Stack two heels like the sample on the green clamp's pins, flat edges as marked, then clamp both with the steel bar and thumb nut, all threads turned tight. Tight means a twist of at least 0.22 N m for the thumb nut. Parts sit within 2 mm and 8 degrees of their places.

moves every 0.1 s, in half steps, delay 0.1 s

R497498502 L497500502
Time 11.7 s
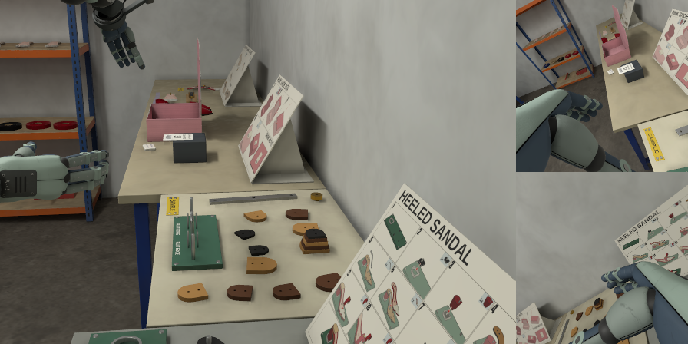C518 R433555427510501599599512490081t513490603i518589604m503590605r489590602e348551337 L429541560537591519544501410080t513510603i518411604m503411605r489410602e359489509

B502503501
B507509503
B513519506
B520528509
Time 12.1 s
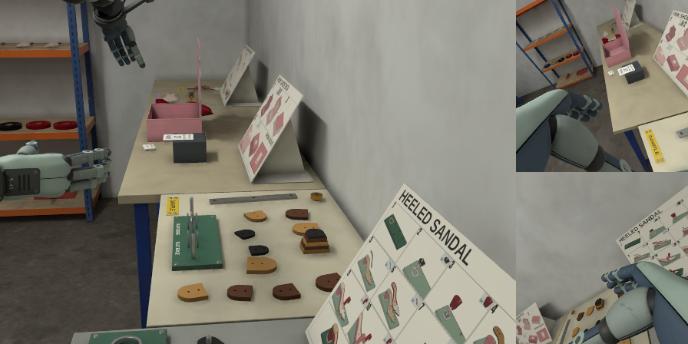C518 R435554429510500600599512491081t513490603i518589604m503590605r489590602e350551339 L430541562537591519544501410080t513510603i518411604m503411605r489410602e360489511

B526537512
B531543515
B534549516
R497498499 B537552517
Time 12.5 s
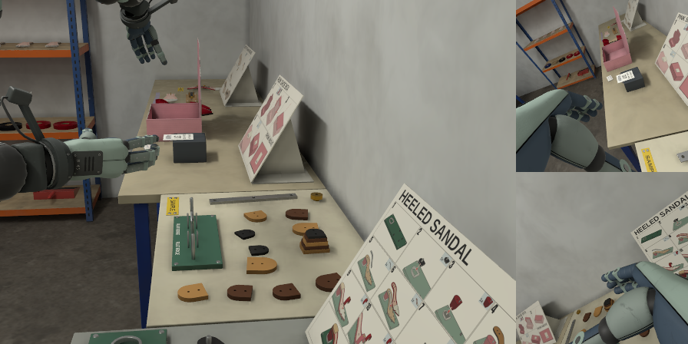C518 R449555451506501600599512494081t513490603i518589604m503590605r489590602e366551355 L439542584536591520548501412080t513510603i518411604m503411605r489410602e369489527

B538554518
B538554518
B537553517
B534549516
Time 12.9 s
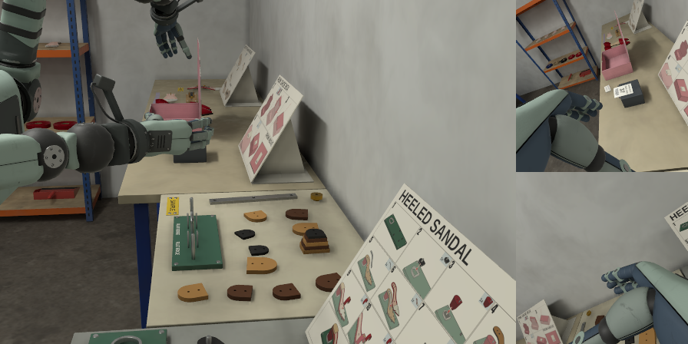C518 R466555481500501600599512499081t513490603i518589604m503590605r489590602e387551380 L449542613534591522552501415080t513510603i518411604m503411605r489410602e382489552

B531544515
B526537512
B521529510
L497496495 B515521507
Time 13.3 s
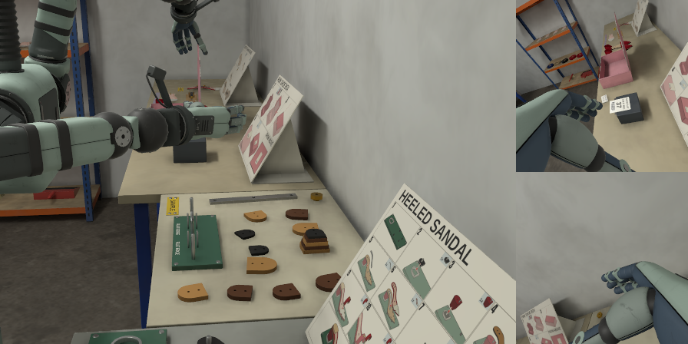C518 R478555505496501600599512504081t513490603i518589604m503590605r489590602e404551402 L455542637533591523556501417080t513510603i518411604m503411605r489410602e391489574

B508511504
hold
hold
hold
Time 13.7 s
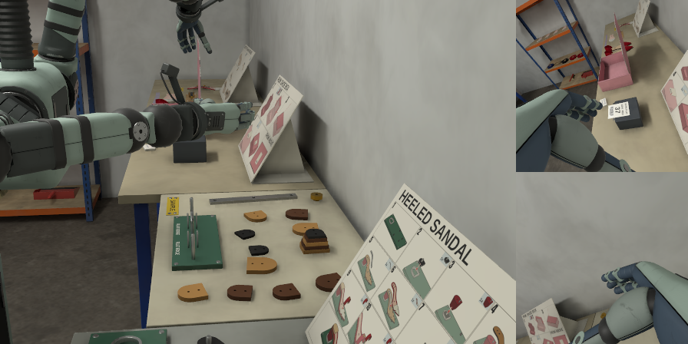C518 R480555511495501600599512505081t513490603i518589604m503590605r489590602e409552409 L457542642533591524557501418080t513510603i518411604m503411605r489410602e394489581

hold
hold
hold
hold
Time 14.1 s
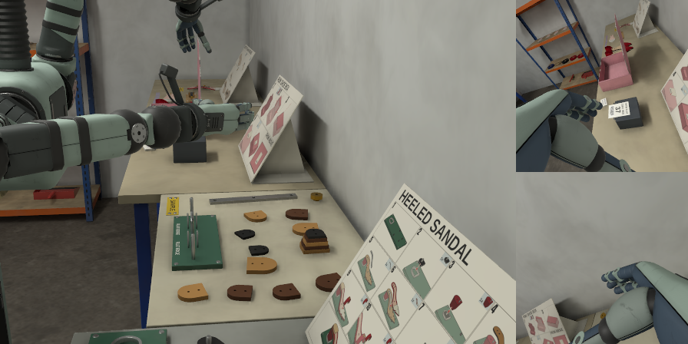C518 R480555510495501600599512505081t513490603i518589604m503590605r489590602e410551409 L457541642533591524557501418080t513510603i518411604m503411605r489410602e394489580

hold
hold
hold
Rm500499500
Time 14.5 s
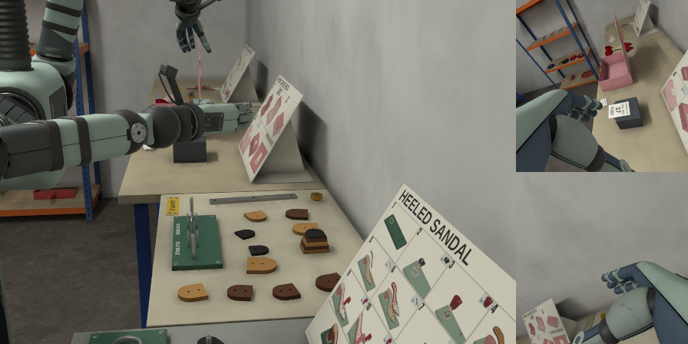C518 R480555510495501600599512505081t513490603i518589604m503590605r489590602e410551409 L457541641533591524557501418080t513510603i518411604m503411605r489410602e394489580

Ri498500500m500487500r500493501
Ri497500500m500460488r500468497
Ri496500500m501453471r501447475
Ri497500500m502464460r502454458
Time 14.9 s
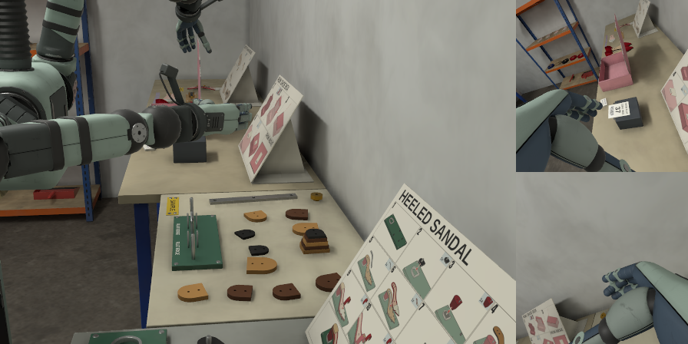C518 R480555510495501600599512505074t513490603i516589604m503562601r489569602e410551409 L457541642533591524557501418080t513510603i518411604m503411605r489410602e394489580

Rm502484468r502476461
Ri499500500
Rr501499493
Rr500500495
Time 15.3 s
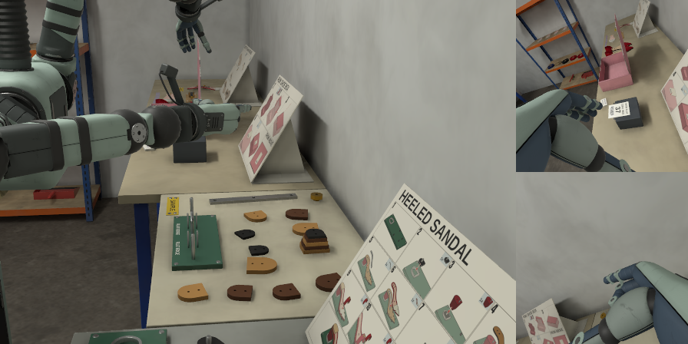C518 R480555510495501600599512505061t513490603i513589604m505537563r492534560e410551409 L457541641533591524557501418080t513510603i518411604m503411605r489410602e394489580

R501510502494500499500t500503501i500497501 L502510496499508503500e498498534
R506530501485500498500t500505501i500496501 L508526486500524507500e490498583
R512554504473498498500t500504501i500496501 L516544476502544511500e485504601
R519576507461498498500t500503501i500497501 L523560465504560514500e485508587
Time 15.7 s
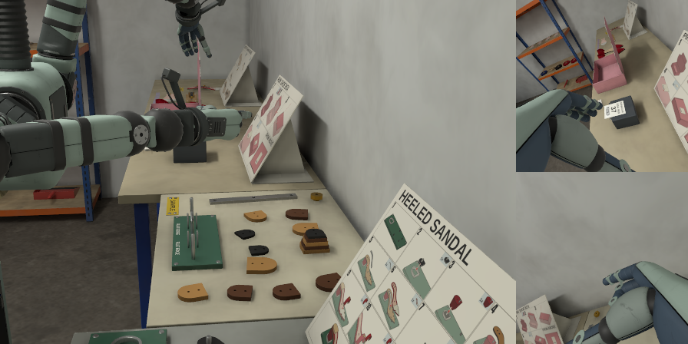C518 R482560510495508600599511504056t513493604i513585605m505537562r492534556e410551409 L458545639533592520546503411080t513510603i518411604m503411605r489410602e393489589

R522590505453498496500t500506501i500494501m500500499r500500499 L528570454508570516500e492508559
R525596503452498494500t500502500i500498500m499500500 L532576450510576517500e499508540
R525600503450500495500m499500500 L535578446512578516500e505510532
R525602506450500495500m500500501 L535580446516578514500e515514528
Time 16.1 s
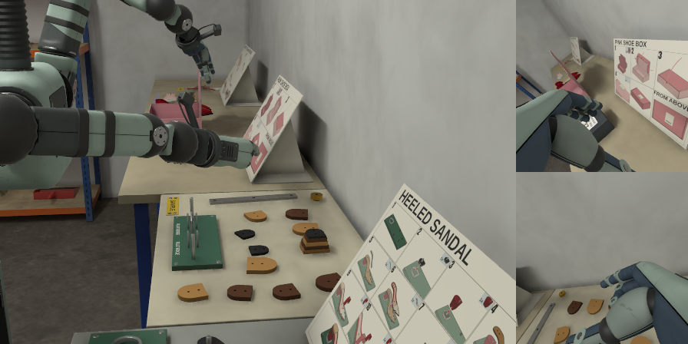C518 R487580511494541591600509502049t513497605i513581606m505537562r492534555e418544414 L465561629528596509494512401080t513510603i518411604m503411605r489410602e391490603

R526600508449498494500 L531580448516578511500e524516528
R526600508449498494500 L531578448519578507500e531520531
R524600509451498493500 L532578450519576505500e538526535
R523602507451500493500 L531580448520578502500e543536544
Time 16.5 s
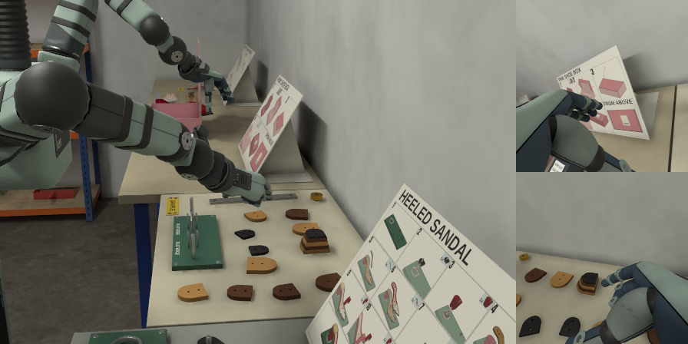C518 R493604511496571570600506501051t513496604i513583605m505537563r492534555e431536425 L472578617525597507439521423080t513510603i518411604m503411605r489410602e395493609

R525598506451500493500 L531578451521576499500e543546555
R524594509453500492500 L529574452520572497500e540558569
R520580509461498494500 L525564461516562495500e531562573
R511560507471498494500 L518548472512548493500e519556566
